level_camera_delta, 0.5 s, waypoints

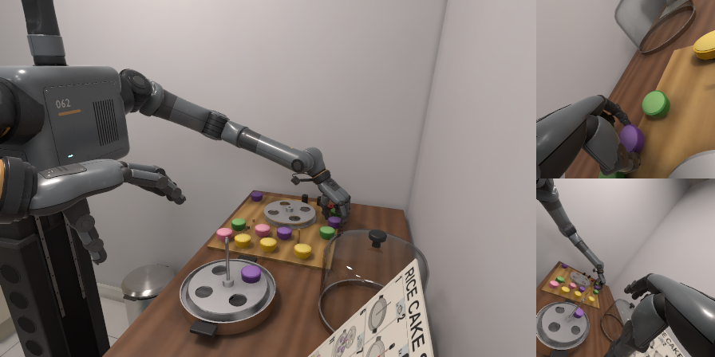R -183 212 391, 35 86 37, 60 -50 62, 96, tips 17 -13 122, 29 106 123, 6 107 125, -18 107 121. L 234 503 956, 13 99 10, -72 3 69, 29, tips 17 -14 123, 26 -75 125, 6 -44 74, -13 -40 66. Base. Camera 544, 0 35 94, 100 -1 0

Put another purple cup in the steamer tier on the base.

L483463483500500500483t501488499i499511498m500500494r500500494 B500500500
